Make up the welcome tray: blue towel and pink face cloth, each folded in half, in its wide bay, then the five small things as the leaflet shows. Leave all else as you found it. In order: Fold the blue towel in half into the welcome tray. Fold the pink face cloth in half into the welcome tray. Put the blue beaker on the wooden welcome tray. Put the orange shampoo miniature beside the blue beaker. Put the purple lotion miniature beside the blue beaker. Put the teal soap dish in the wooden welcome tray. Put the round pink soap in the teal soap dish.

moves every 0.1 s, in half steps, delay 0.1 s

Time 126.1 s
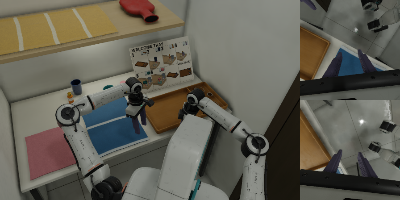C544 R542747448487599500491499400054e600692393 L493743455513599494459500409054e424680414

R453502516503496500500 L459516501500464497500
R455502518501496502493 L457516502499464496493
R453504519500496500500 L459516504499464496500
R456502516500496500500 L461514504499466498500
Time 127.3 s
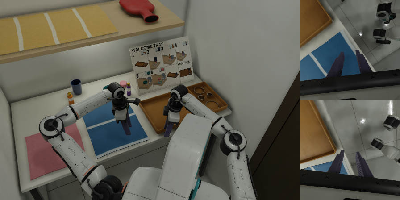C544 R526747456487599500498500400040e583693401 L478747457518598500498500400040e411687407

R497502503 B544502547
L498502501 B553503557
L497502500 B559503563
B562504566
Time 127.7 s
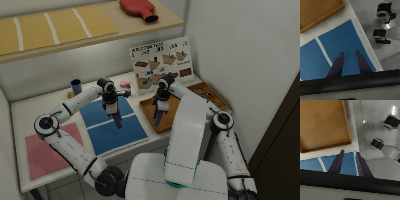C544 R509748477487599498514500401040e575693431 L463748470518598503514500401040e404687409

R498500501500498500500 B562504567
B559504564
B553503558
B544502549
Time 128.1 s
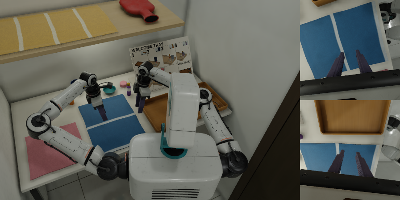C544 R486748498488599495534499406040e559693465 L441748482518598506533500406040e396687411

B534501537
R502498499 B521501523
L503498500 B508500509
R504498499 L503498500
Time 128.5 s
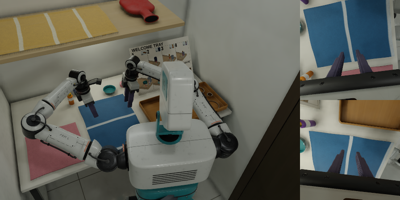C544 R475748505489599494541499409040e551693478 L432748485517598507540500409040e393687411

hold
R500500500500502500500
hold
R500500500
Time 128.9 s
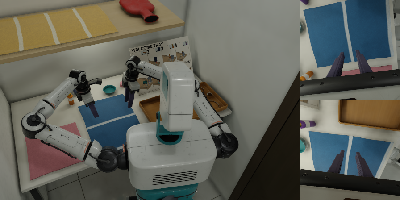C544 R476748504488599494540499408040e552693477 L433748485517598507540500408040e393687411

hold
hold
hold
R496530495 L498530494
R494562492 L494560490e486536493
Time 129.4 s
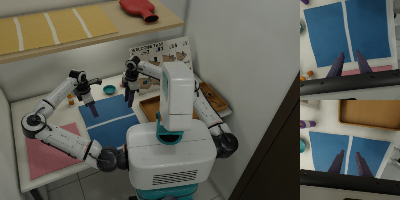C544 R476750504488599494540500408040e552694478 L433750485517598507540500408040e393688411

R492574491 L491574487498500501500e485542492
R492570491500500503500 L492570488500500503500e489530491
R494562492 L494562490
R496554495 L496554493
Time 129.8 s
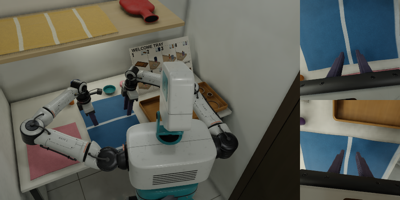C544 R474767502487599494540500408040e553701480 L431766482516599507540500408040e390695409

R497544497 L497544497e494526500
R499534498500502500493 L499534498500500500493
R500520500500500500500 L499518498
R500506500500498500490 L500506500500498500490
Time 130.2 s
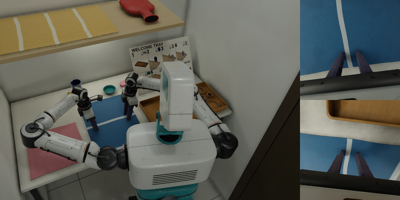C544 R474772502487599494540500408040e553705481 L431772482516599507540500408033e389699409

R500508500500498500490 L498508501500498500493
R500508500500498500490 L500506500500498500490
R501508502500498500490
R501508502499498498490 L500506500499498498490
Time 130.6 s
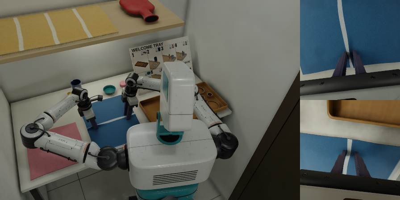C544 R474772502487599494541500409020e554705481 L431772482515599508541501409020e389699409

R501508502499498498491 L500506500497498500490
R500508500500498500490 L497506500498498501495
R500508500500498500494 L497506500500498500495
R500508500500498500494 L499506498500498500495
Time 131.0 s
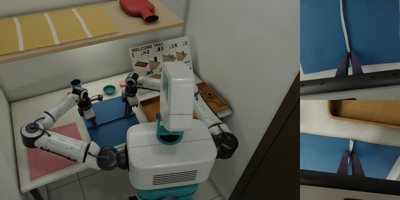C544 R474772502487599494542500409005e554705481 L431772482515599508543500409007e389699409

hold
L500506500
hold
R501508502499498498490
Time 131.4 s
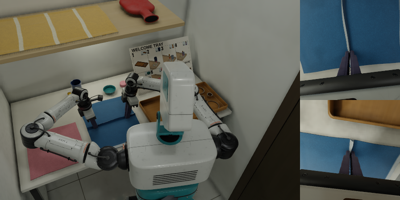C544 R474772502487599494543500410004e554705481 L431772482515599508543501410005e389699409

hold
hold
R501470502 L499470498
R501434502500502500500 L499434498
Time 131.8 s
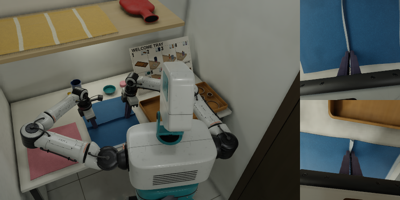C544 R474767502487599494543500410004e553704480 L431767482515599507543500410004e389699409

R503412497 L503414497
R508412494 L508412494500502500500
R514416488 L512414487e506474498
R520418480 L520416480e507470496
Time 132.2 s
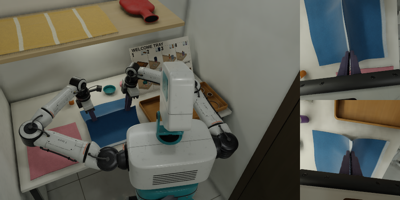C544 R475751500487599494542500409004e555694479 L432751480515599508542500409004e390694408

R526416475 L528418474e507470496
R531418468 L531420468e509470498
R534420466 L532420467
R535420467 L535420467
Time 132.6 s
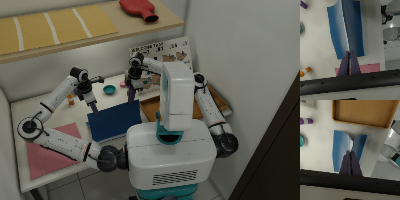C544 R482733494487599495542501409004e561684478 L439733474515599508542501409004e392688407

R538424470 L539424469
R545432475 L543432474
R554444483 L551444483499498498500
R562456489 L562456492e527454519
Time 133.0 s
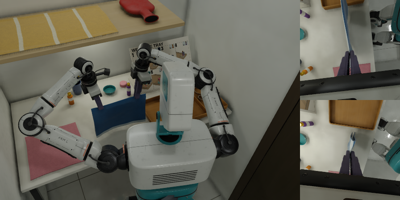C544 R491718488487599495542501409004e569677477 L449718468515599508543500410004e395681409

R571470500 L571470500e532452525
R579482506e570484498 L579482506e537456534
R585492514e579484493 L587492515e542458540
R592496519e580496495 L591496520e547458546
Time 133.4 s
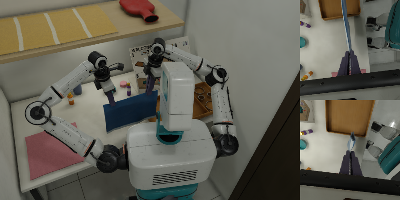C544 R508713490487599495542501409004e585674477 L465713469515599507543500410004e403670416

R593500520e577508498 L592500521e552462548
R592500521e577504489 L592502521e556464547
R593500520e575496480 L592502521e560466546
R593500520e571502479 L593500520e566470546
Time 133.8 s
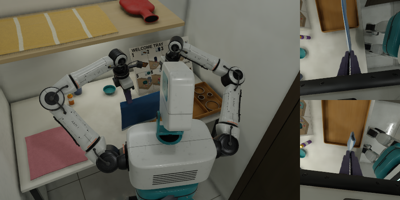C544 R528713494486599494542500409004e603675474 L486713474515599507543500410004e416662426

R593502520e567510480 L595500522e569474544
R593500520e563504472 L593500523e573478543
R593498520e559504471 L593500523e575482541
R593500520e556502468 L592502521e578486539
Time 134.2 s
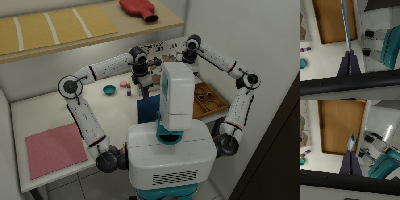C544 R552713499486599494542500409004e618676468 L509713479515599507543500410004e432657435

R593502520e552502466 L593502523e580490535
R593500520500500497500e548506470 L593500523e584494531
R592498521e542504469 L593500523e586498529
R588500520e536504472 L586500521e582502525
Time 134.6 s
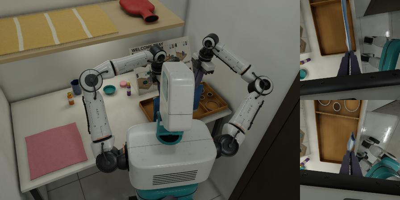C544 R569713503487599494542500409004e629678461 L527713483515599507543500410004e451655442

R554500511 L553502513
L518500506
L498498504502500499500
hold
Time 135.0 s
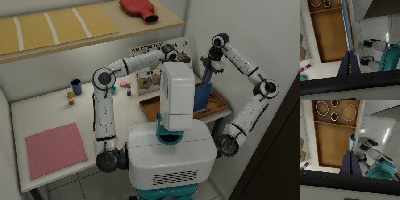C544 R576713504488599494542500409004e632678459 L533713484515599507543500410004e458656444

hold
hold
R500500500
hold
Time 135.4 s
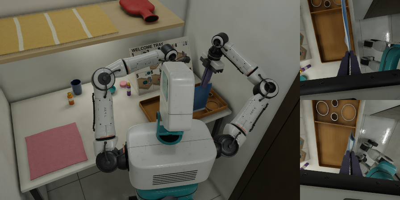C544 R576713504488599494542500409004e632678459 L533713484515599507543500410004e457656444

hold
hold
hold
hold
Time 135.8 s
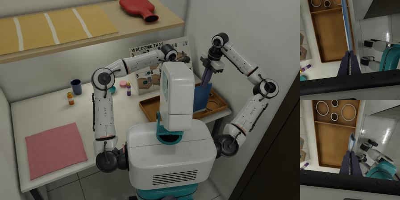C544 R576713504488599494542500409004e632678459 L533713484515599507543500410004e457656444

hold
R500528500 L499528498
R498554501 L498554501
R495558515 L495558515
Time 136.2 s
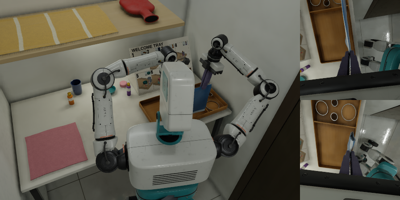C544 R576719504488599494542500409004e633681459 L533719484515599508543500410004e456657445

R488548529 L486550527
R480542541 L480542541
R476540549 L475538550
R476540555e467502529 L473538555
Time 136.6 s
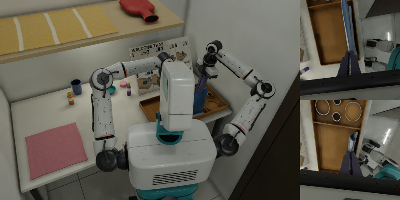C544 R572730514488599494542499409004e630684464 L529730494515599507543500410004e454662450

R474540556 L471542556
R473542555 L473542555
R473544555 L473544555e500526518
R476546552 L476546552
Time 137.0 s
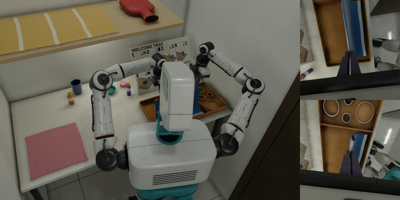C544 R566738525488599493542499409004e621686471 L524738505515599507543500410004e453669455

R478548548 L478546548
R480550544 L478548545
R481550542 L480552541
R483552538 L481554537
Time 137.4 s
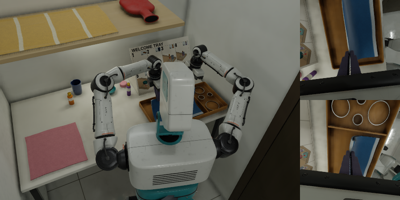C544 R561750536488599494542499409004e613691477 L518750516516599507543500410004e453676459

R483554536 L483554536
R485556534 L485554534
R485556534 L485556534
R485554534 L482556534
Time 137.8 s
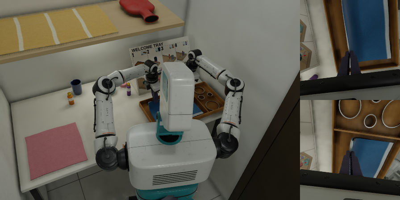C544 R558761542487599494542499409004e605697482 L515761522515599507543500410004e454684463

R485550531 L485550531
R491532521 L490530519
L495510507
hold
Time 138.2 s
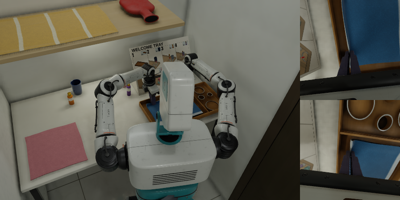C544 R556768547488599494542499409004e599701484 L513768527516599507543500410004e455690465

hold
R500502500500500500521 L500502500500500500520
hold
hold
hold
